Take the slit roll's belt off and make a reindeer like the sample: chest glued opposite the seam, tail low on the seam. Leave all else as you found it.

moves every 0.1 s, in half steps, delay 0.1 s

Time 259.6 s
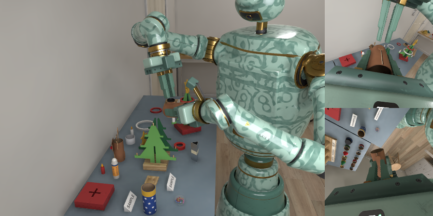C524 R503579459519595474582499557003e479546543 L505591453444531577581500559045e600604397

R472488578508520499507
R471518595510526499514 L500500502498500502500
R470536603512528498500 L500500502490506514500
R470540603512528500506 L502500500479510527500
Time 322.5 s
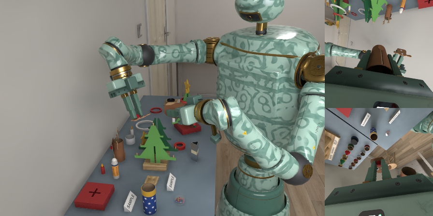C524 R479593451532589469571499571014e477566536 L506592452445531577419500442045e589624418

R513478488
hold
hold
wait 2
R513480504502504502500e501480504
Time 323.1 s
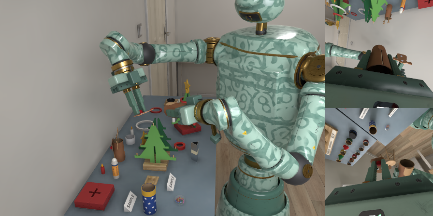C524 R480590450533589467570500571014e478565535 L506592452445531577419500442045e589624418

R527458508507510505500e501458510
R540438513509514509500
R545436516512516511500
R553438515511516509500
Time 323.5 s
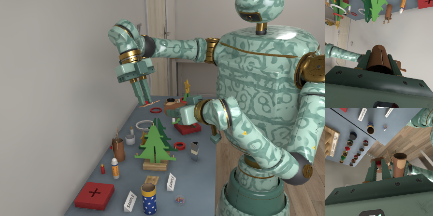C524 R487579452525592470576500565014e479554536 L506592452445531577419500442045e589624418

R560454512511514507500
R570472511509512507500
R574488508507510505500
R561496506505506503500
